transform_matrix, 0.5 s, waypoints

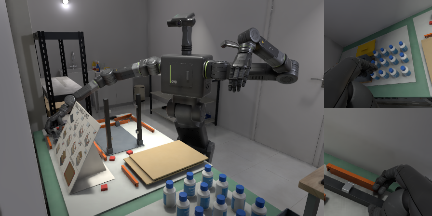R 514 -635 48, 27 25 -93, 88 -45 14, 28, tips 15 27 124, 24 70 125, 6 69 124, -10 40 65, -21 39 59. L 298 369 407, 0 0 -100, -100 0 0, 96, tips 15 12 123, 21 -106 124, 4 -106 125, -13 -107 122, -28 -104 102. Base. Camera 1245 567 598, -82 -49 -30, -51 86 0
right matrix: 0.383 0.883 0.272 0.514 0.859 -0.449 0.246 -0.635 0.339 0.140 -0.930 0.048; gripper: 0.028; thumb: 0.015 0.027 0.124; index: 0.024 0.070 0.125; middle: 0.006 0.069 0.124; ring: -0.010 0.040 0.065; little: -0.021 0.039 0.059
left matrix: -0.004 -1.000 0.002 0.298 -1.000 0.004 0.004 0.369 -0.004 -0.002 -1.000 0.407; gripper: 0.096; thumb: 0.015 0.012 0.123; index: 0.021 -0.106 0.124; middle: 0.004 -0.106 0.125; ring: -0.013 -0.107 0.122; little: -0.028 -0.104 0.102
base: 0.000 0.000 0.000

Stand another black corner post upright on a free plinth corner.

right matrix: 0.383 0.883 0.272 0.513 0.859 -0.448 0.246 -0.633 0.339 0.140 -0.930 0.027; gripper: 0.033; thumb: 0.015 0.022 0.124; index: 0.024 0.071 0.126; middle: 0.006 0.071 0.125; ring: -0.010 0.040 0.066
left matrix: -0.004 -1.000 0.002 0.297 -1.000 0.004 0.004 0.370 -0.004 -0.002 -1.000 0.407
